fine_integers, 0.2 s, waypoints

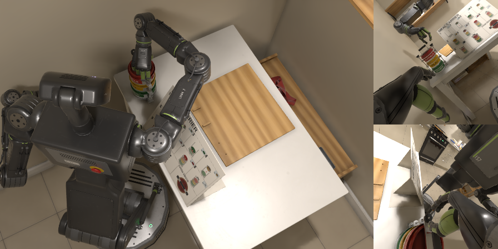R 413 -67 255, -1 -1 -100, -99 -14 1, 31, tips 14 24 124, 24 70 125, 7 70 126, -10 41 66, -22 39 60. L 234 252 143, 21 -31 -93, -55 75 -37, 96, tips 15 12 123, 21 -106 124, 4 -106 125, -13 -107 122, -28 -104 102. Base. Camera -356 -372 1650, 39 6 -92, 24 -97 4
41256,-6658,25468,23591,-20584,-61,3071,1439,2409,12406,2388,6961,12521,672,6999,12558,-1018,4065,6624,-2156,3873,5981,23368,25239,14343,-9205,28356,-5551,9600,1512,1198,12309,2108,-10565,12424,399,-10619,12530,-1252,-10689,12155,-2807,-10441,10220,0,0,0

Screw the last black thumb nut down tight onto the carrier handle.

41315,-6794,23869,23591,-20592,-70,3025,1418,2398,12430,2386,7016,12517,730,6997,12568,-1022,4072,6630,-2130,3868,5983,23358,25239,14348,-9202,28358,-5531,9600,1512,1197,12310,2108,-10565,12424,399,-10619,12530,-1252,-10689,12155,-2807,-10441,10220,-22,5,0
